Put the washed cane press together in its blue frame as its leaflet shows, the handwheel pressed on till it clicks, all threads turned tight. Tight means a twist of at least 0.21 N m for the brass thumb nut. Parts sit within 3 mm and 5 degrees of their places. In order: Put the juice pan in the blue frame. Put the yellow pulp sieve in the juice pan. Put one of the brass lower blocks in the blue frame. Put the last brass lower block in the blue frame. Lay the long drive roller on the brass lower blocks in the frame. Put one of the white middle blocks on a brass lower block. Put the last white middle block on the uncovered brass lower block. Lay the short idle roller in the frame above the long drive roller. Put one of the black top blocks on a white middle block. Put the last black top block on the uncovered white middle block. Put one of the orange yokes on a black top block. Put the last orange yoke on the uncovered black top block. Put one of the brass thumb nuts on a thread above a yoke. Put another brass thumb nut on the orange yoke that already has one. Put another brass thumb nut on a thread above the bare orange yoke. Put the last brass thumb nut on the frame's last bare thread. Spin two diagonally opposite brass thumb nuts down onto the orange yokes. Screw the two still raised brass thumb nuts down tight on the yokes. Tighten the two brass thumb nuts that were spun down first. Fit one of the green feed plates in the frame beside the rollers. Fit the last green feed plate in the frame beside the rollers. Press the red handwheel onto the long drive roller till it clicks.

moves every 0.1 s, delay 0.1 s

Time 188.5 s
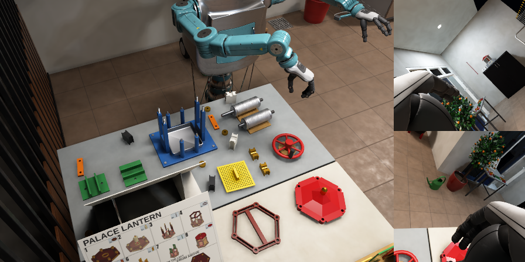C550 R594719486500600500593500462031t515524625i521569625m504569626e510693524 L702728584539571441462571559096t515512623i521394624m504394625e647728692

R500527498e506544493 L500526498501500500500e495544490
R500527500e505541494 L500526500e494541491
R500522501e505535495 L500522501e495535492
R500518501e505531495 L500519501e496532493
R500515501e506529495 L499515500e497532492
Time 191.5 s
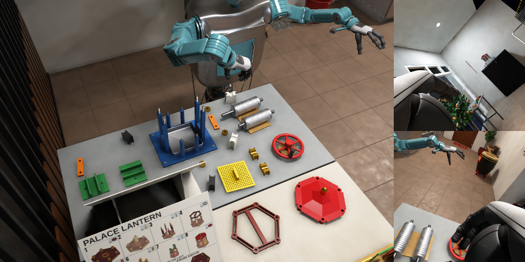C550 R533707490489596526598506519031t515524625i521569625m504569626e482698518 L703745584539571441461571559096t515512623i521394624m504394625e644761683

R485553466493496496500
R490554467492497496500
R493555468490497495500
R499556470488497495500e493524498
R503557471487498495500
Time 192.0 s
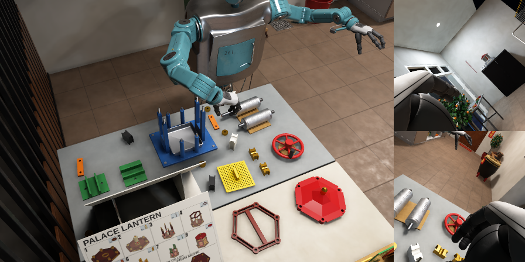C550 R526735471496599513597501526031t515524625i521569625m504569626e478712515 L703745584539571441461571559096t515512623i521394624m504394625e644761683

R508557473485499495500
R513557475484500495500
R517555478484500495500
R520553480484500496500
R521546484485500496500
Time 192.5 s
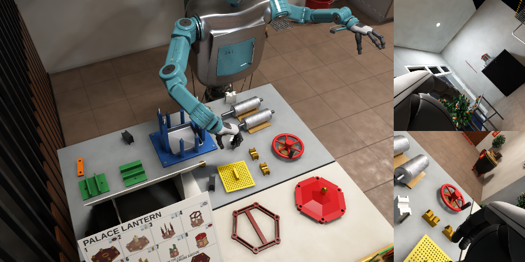C550 R531766456504599487596499528031t515524625i521569625m504569626e476727514 L703745584539571441461571559096t515512623i521394624m504394625e644760683

R520538488487500496500
R516529493491500497500
R511521496494500499500
R506511498
hold
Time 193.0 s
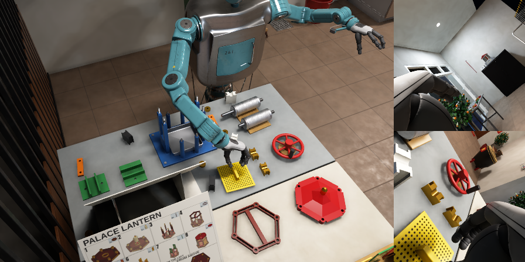C550 R540785450509594468596500528031t515524625i521569625m504569626e477738516 L703745584539571441461571559096t515512623i521394624m504394625e644760683

hold
hold
R499509499499500499500
R498518498
R498524498500500499500
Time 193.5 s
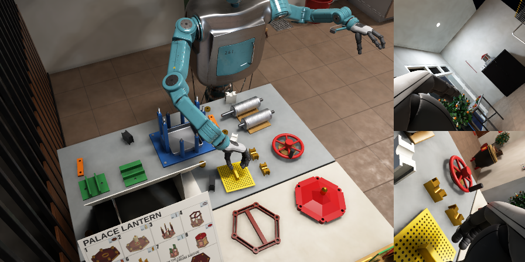C550 R540788449510594467596500528031t515524625i521569625m504569626e478740516 L703745584539571441461571559096t515512623i521394624m504394625e644760683

R500524499
R500522501
R500516500t500504500i500498500m500497500
R500509500t500507500i500496500m500495500
Ri500496500m500495500
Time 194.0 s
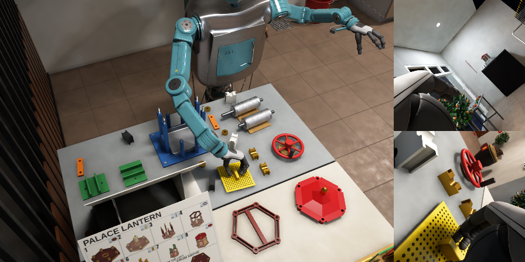C550 R540799449510594467596499528028t515525625i521569625m504568626e480745517 L702745584539571441461571559096t515512623i521394624m504394625e644760683

Rt500506500i500496500m500494500
Rt500505500i500496500m500494500
Rt500505500i500496500m500494500
Rt500505500i500495500m500494500
Rt500505500i500495500m500494500
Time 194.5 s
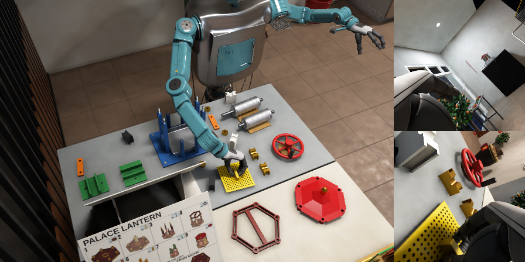C550 R540799449510594467596499528012t515534625i521562625m504560626e481745517 L703745584539571441461571559096t515512623i521394624m504394625e644760683

Rt500500499i500495500m500499499
Rt500500499i500495500
Rt500504499i500499500m500497499
Rt501513497i499496498m500494499
Rt502521493i499492496m500492497
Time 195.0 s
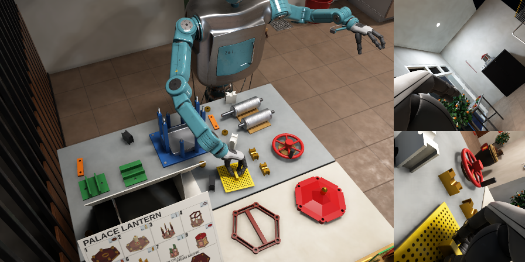C550 R540799449510594467596499528009t515534625i521558626m504558626e480745517 L703745584539571441461571559096t515512623i521394624m504394625e644760683

Rt502525491i499488495m500491496
Rt502523491i499487495
Rm501491496
hold
hold
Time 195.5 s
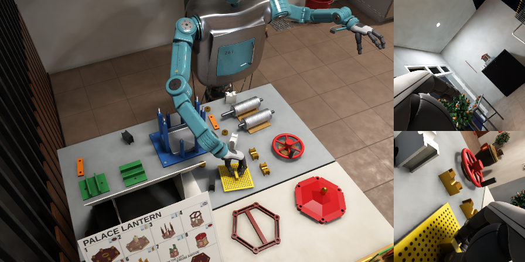C550 R540799449510594467596500528006t516537625i520558625m504557626e480745517 L703745584539571441461571559096t515512623i521394624m504394625e644760683

R499491502
R498483505e484492499
R497484506
R497493507500500499500
R499504504t501521492
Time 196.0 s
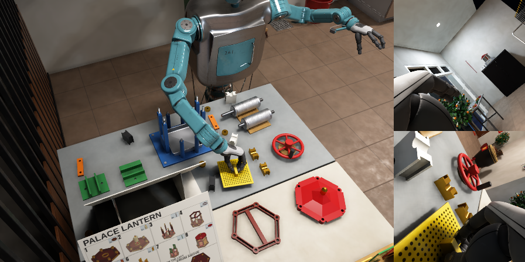C550 R539794451510594467596500528006t516537625i520558625m504557626e476743517 L703745584539571441461571559096t515512623i521394624m504394625e644761683

R499512502
R500511501
hold
hold
hold
R500501500
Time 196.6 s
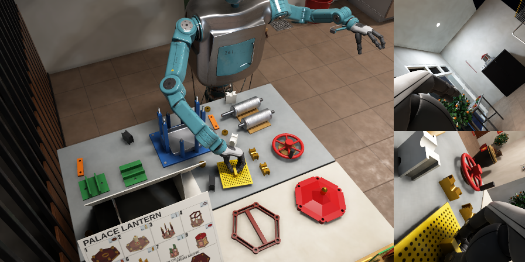C550 R539797452511594467596499528006t516536625i520558625m504557626e474745518 L703745584539571441461571559096t515512623i521394624m504394625e644760683

R500502500t500521492m501490495
R500503500
R500504500
R500504500
R500504500
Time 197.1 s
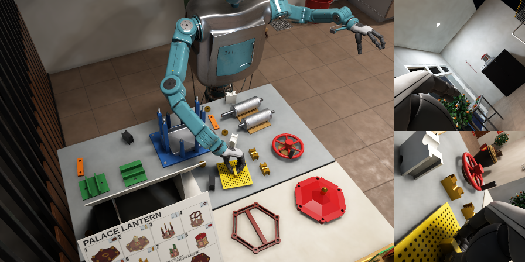C550 R539799452511594467596499528006t515536625i520558625m505557626e475745518 L703745584539571441461571559096t515512623i521394624m504394625e644760683

R500503500
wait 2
Rt500511497i500494498m500495498
Rt500501500i500500501m500499500
Rt500499500i500501500m500501500
Rt500499500i500502500m500502500
Rt500498499i500502499m500502499
Rt500498500i500503500m500503500
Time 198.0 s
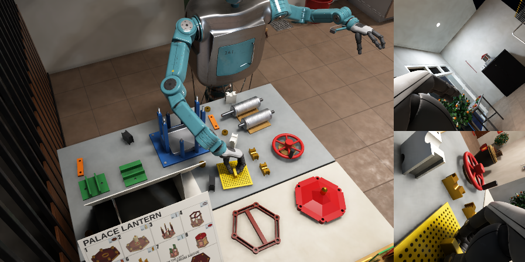C550 R539799452511594467596499528011t515534625i521560625m505559626e475746518 L703745584539571441461571559096t515512623i521394624m504394625e644761683

Rt500491500i500509500m500509500
Rt500492500i500512500
Ri500512500
Ri501509500
Ri501502500m499500499
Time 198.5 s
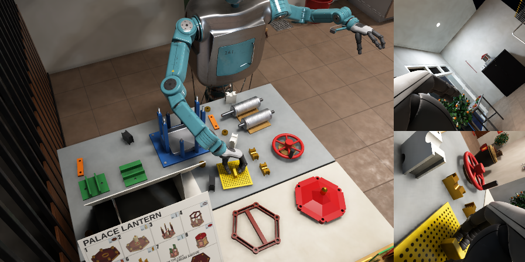C550 R539800452511594467596499528029t515526625i521572625m505568626e475746518 L703745584539571441461571559096t515512623i521394624m504394625e644760683

Ri501499500
R500496500i500497500
R500489500i500497500
R500480499500501500500t500498500m500502500
R500473500500503500500i500498500
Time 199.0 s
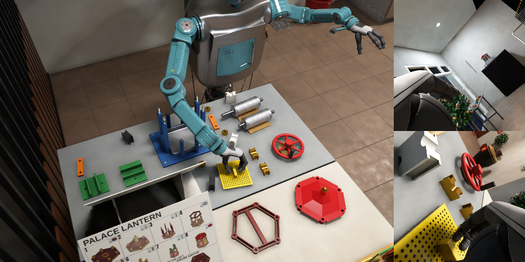C550 R539796452511594467596499528029t515525625i521571625m504567625e474745518 L703745584539571441461571559096t515512623i521394624m504394625e644760683

R500470500500505500500
R500472500500506501500
R500481500500505501500
R501496500500503500500
R500504499
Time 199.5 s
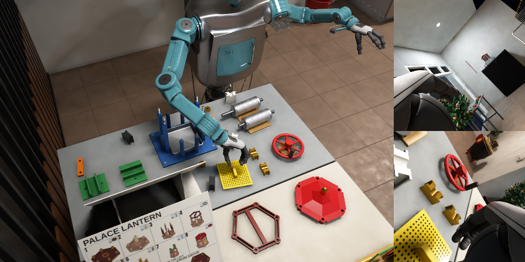C550 R539784452507594466598500520031t515523625i521570625m504569625e470740517 L703745584539571441461571559096t515512623i521394624m504394625e644760683

hold
hold
hold
R500510500e500500500
R499519500
R499524500
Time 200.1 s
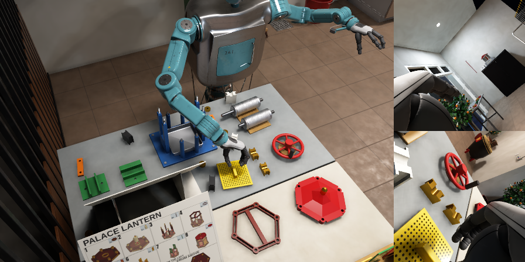C550 R539787452507594466598500520031t515523625i521570625m504569625e470740517 L703745584539571441461571559096t515512623i521394624m504394625e644760683

R500525500
R500522500
R500517500t500504500i500498500m500498500
R500509500t500506500i500496500m500496500
Rm500496500
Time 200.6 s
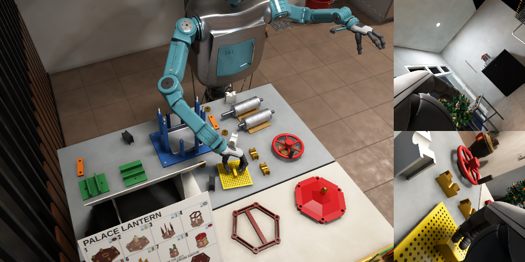C550 R538798452507594466598499520031t515524625i521570625m504569625e472745518 L703745584539571441461571559096t515512623i521394624m504394625e644760683

Rt500505500i500496500m500495500
Rt500505500i500496500m500495500
Rt500505500i500496500
Rt500505500i500496500m500495500
Rt500505500i500496500m500495500
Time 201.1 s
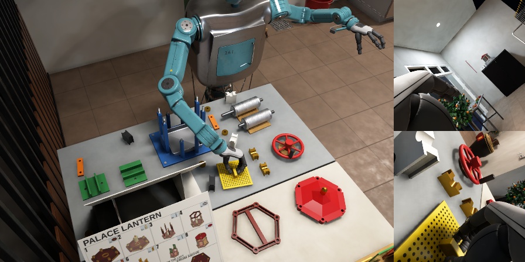C550 R538799452507594466598499519016t515532625i521563625m504562625e472746518 L703745584539571441461571559096t515512623i521394624m504394625e644760683

Rt500505500i500496500m500495500
Rt500500499i500496500m501500500
Rt500500499i500495500m500501499
Rt500507498i500498499m500497499
Rt501516495i499494497m500494498
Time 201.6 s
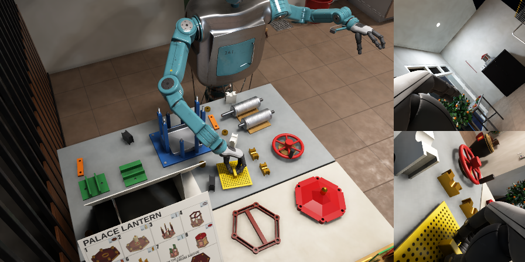C550 R538799452507594466598499519010t515534625i521558626m504560625e472746518 L703745584539571441461571559096t515512623i521394624m504394625e644760683

Rt502523492i499490495m500492497
Rt502523492i499488495
Rt502521492i499487495m501492496
Rm501492497
hold
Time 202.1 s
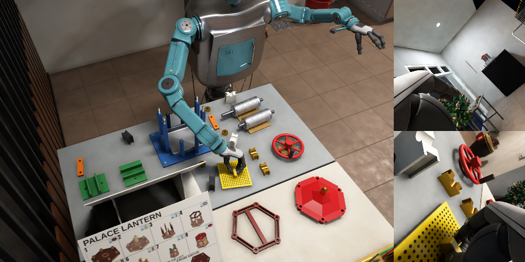C550 R538799452507594466598499519006t515537624i521559625m504558625e472746518 L703745584539571441461571559096t515512623i521394624m504394625e644760683

hold
R501492502500505500500
R503484504500511500500
R504478507500515500500
R505480509500516499500
R505493508499512499500
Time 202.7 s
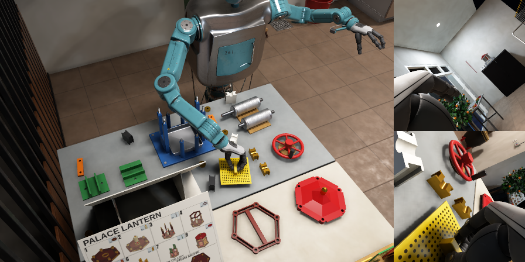C550 R539793453502594465600500506006t515537624i520559625m504558625e467743519 L702745584539571441461571559096t515512623i521394624m504394625e644760683

R503509505500507499500
R501516502
R501516501500501500500
R500509500
hold
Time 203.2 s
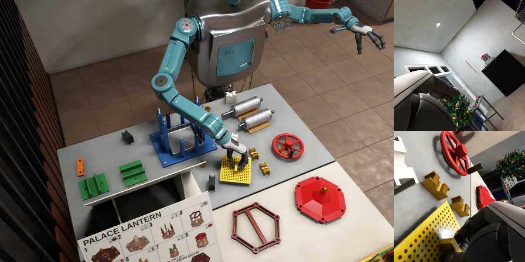C550 R540797456499593465600499493006t515537624i520559625m504558625e465744520 L703745584539571441461571559096t515512623i521394624m504394625e644760683

R500500500t501520492m500491495
hold
hold
R500502500
R500503500
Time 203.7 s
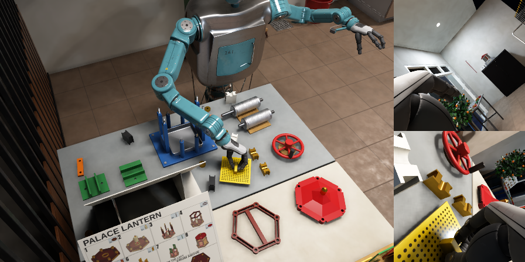C550 R540797456499593464600499493006t515537624i520559625m504558625e465744520 L703745584539571441461571559096t515512623i521394624m504394625e644760683

R500504500
R500504500
R500504500
R500503500
hold
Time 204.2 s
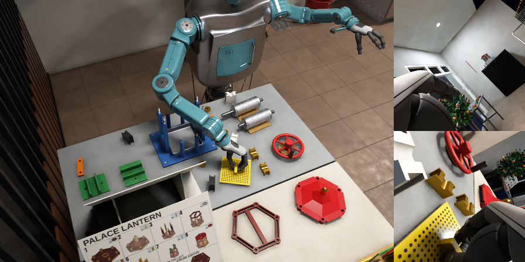C550 R540799456499593465600499493006t515537624i520559625m504558625e465745520 L703745584539571441461571559096t515512623i521394624m504394625e644760683

hold
R500493500e498493499
R499482500
R498468500
R497460502
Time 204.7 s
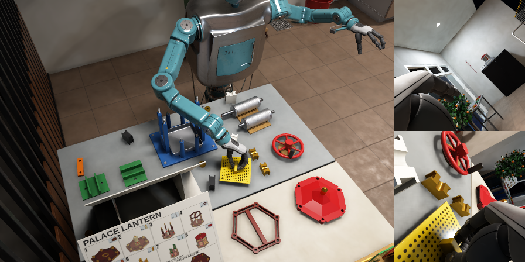C550 R540794456499593465600499493006t515537624i520559625m504558625e464743520 L703745584539571441461571559096t515512623i521394624m504394625e644760683

R493451503
R487445504
R482443506
R479444508e482475504
R476445509
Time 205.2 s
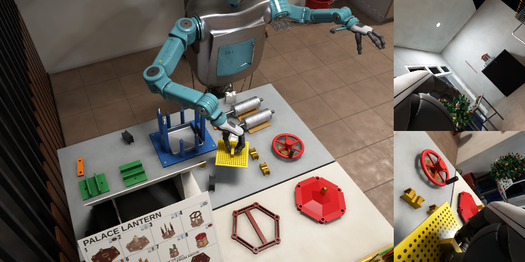C550 R534767458499593464600499493006t515537624i520559625m504558625e458733520 L703745584539571441461571559096t515512623i521394624m504394625e644760683

R474447510
R472448510
R470449511
R468450512
R467451512
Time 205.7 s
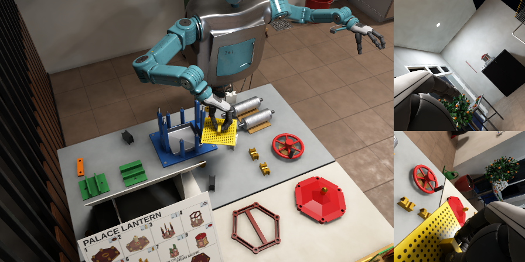C550 R519739464499593464600499493006t515537624i520559625m504558625e449722524 L703745584539571441461571559096t515512623i521394624m504394625e644760683

R466455512t500520492m501491496e487483510
R466460512e488485510
R468468512e488489510
R472477511e490492508
R480492507
